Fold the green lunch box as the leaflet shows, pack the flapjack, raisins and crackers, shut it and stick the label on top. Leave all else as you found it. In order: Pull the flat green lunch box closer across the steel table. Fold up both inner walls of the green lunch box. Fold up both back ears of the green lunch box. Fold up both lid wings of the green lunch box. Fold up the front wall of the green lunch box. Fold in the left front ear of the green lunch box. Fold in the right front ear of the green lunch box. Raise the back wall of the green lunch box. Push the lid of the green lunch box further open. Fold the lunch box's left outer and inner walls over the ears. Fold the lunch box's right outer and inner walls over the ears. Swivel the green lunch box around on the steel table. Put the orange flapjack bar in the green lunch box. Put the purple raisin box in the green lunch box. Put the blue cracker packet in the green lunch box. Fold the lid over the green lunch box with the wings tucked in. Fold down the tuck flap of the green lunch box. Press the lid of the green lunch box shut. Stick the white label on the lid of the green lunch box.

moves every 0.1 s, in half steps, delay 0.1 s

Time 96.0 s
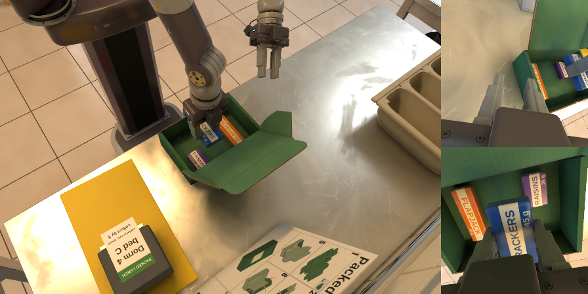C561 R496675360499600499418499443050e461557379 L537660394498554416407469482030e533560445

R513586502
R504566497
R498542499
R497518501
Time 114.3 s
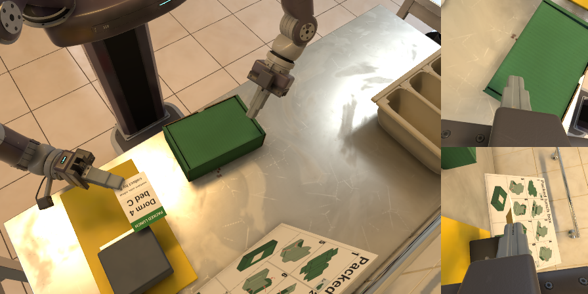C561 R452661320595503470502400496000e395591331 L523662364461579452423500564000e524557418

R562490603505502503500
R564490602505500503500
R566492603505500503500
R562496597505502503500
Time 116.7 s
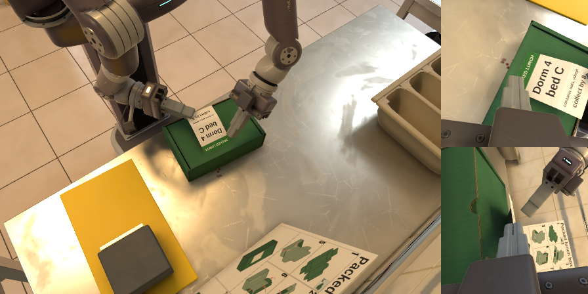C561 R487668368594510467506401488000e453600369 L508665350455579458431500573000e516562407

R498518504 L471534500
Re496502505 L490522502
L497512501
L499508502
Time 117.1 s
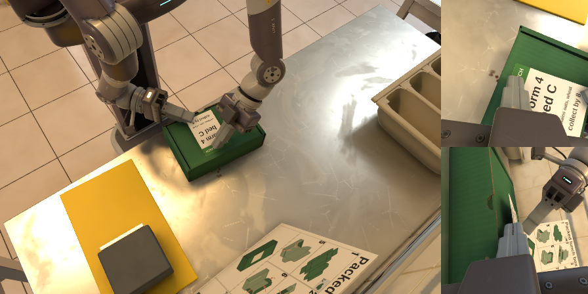C561 R487672368594510468506401488000e452604370 L501673348453579461435499576000e513568403

hold
hold
R499498502500500500513
hold
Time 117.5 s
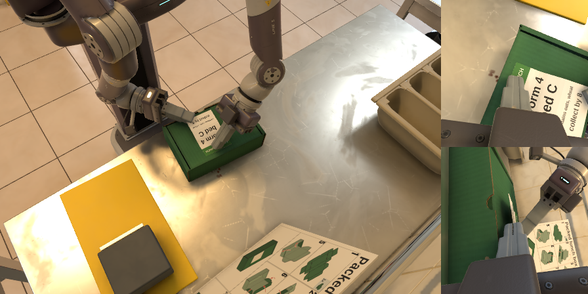C561 R487672368594510467506401488000e452603370 L501673348453579460435500576000e513568403

hold
hold
R486500511501496503500e479500492
R460494523501488503500
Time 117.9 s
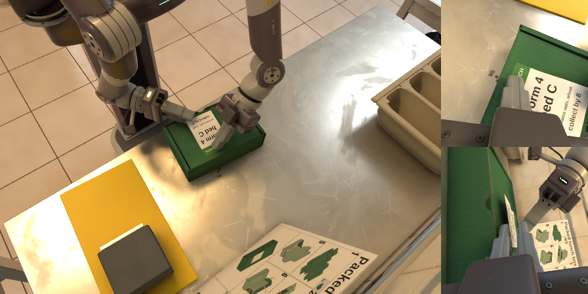C561 R487672368594510467506401488012e452603370 L501673348453579460435500576000e513568402

R458498546496478505504e435494478 Le500504500
R487504569487466509500
R515512565484468510500
R527522537490482506500
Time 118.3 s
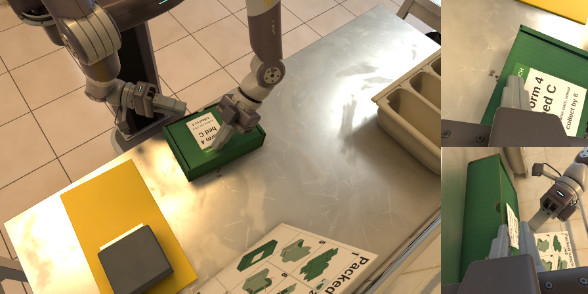C561 R482671377597512481511401493016e443602368 L501673348453579460435500576000e514568403

R523520507 L497506505
R515510487500498500500 L491506514
R507502486 L484506528
R503498493 L475506543
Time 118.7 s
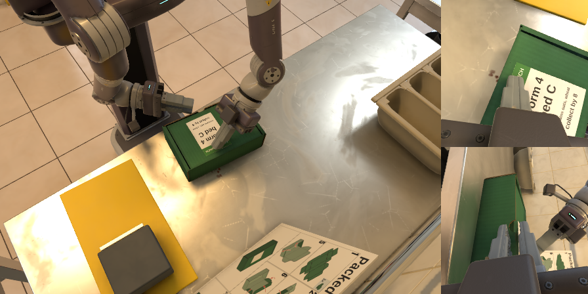C561 R487675380598514488514401498016e446603370 L501673349453578460435500576000e513568403

L469508556
L463508562
L463510564
L465510559
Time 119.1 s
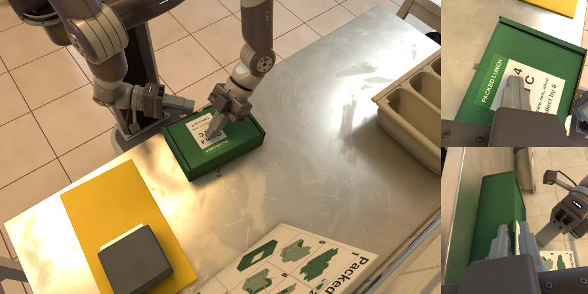C561 R487675379598514489514401498016e446603369 L496673358454578459435501576000e511565406

L471510551
L476508540
L484508528
L488508516
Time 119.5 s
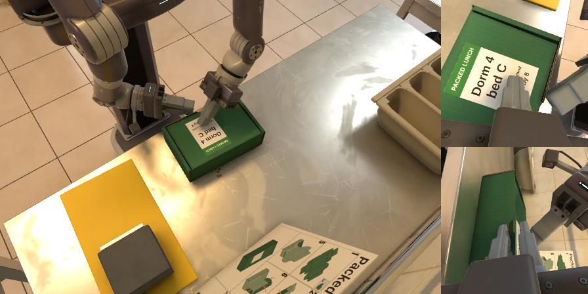C561 R487675379598514489514401498016e445603369 L492674366454578458434502575000e510563409

L493508510
hold
hold
R486494511 L521468521502502501540
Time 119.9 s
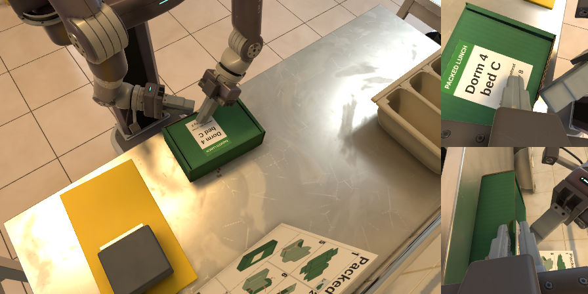C561 R487675379598514489514401498016e446603369 L491674368454578459435501576000e510562409

R467486518500500500540 L552430539502502501540
R447468508500500500540 L586424548502500501540
R434454486500500500530 L601446557503500499529e554464564
R425454466 L611460560
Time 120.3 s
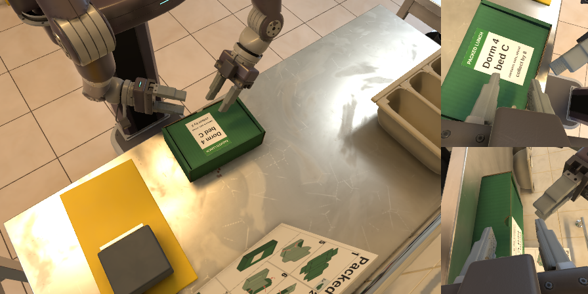C561 R479671380598515489515401498057e440601366 L504662376453578460435500576054e515553416

R424462459 L609466559
R433470463 L595472552
R449478473 L573478542
R469488485 L543488525
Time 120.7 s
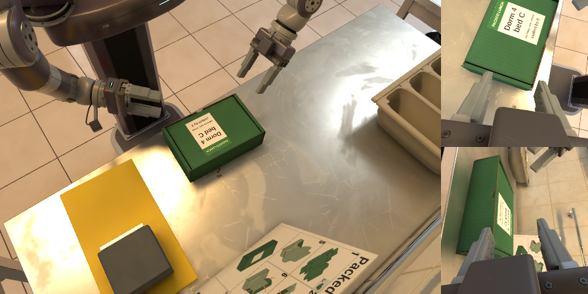C561 R465664373598514488514401498060e412593354 L524656386453579460435500576060e527549429

L517494510
hold
hold
hold
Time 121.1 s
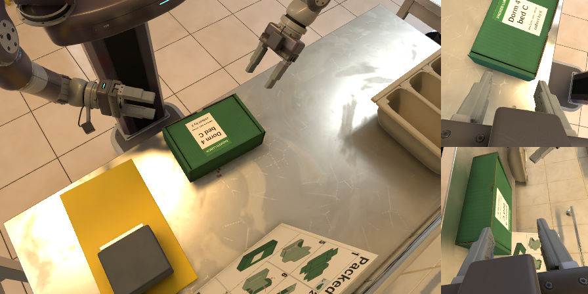C561 R463663371598514489514401498060e405591353 L528655388453579460435500576060e529549431

hold
R497500501
hold
hold
hold
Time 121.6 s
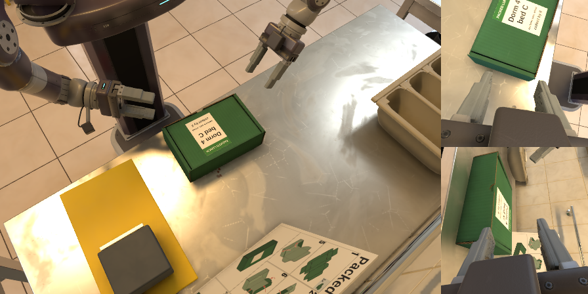C561 R463663371598514489514401498060e405591353 L528655388453579460435500576060e529549431

hold
hold
hold
hold
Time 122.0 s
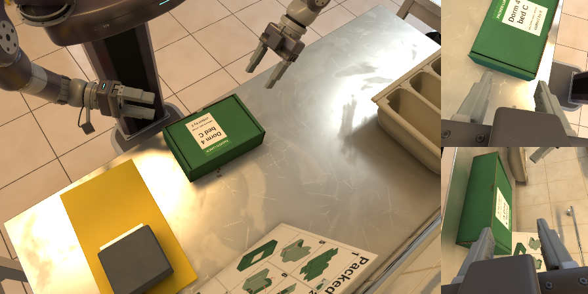C561 R463663371598514489514401498060e405591353 L528655388453579460435500576060e529549431

hold
hold
hold
hold
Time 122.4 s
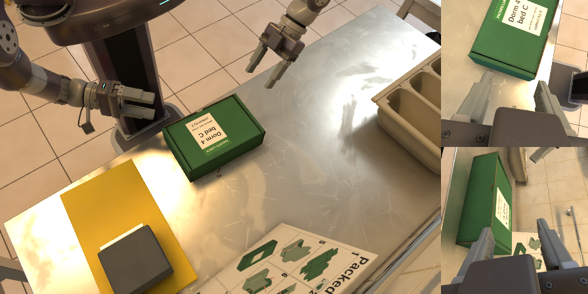C561 R463663371598514489514401498060e405591353 L528655388453579460435500576060e529549431

done
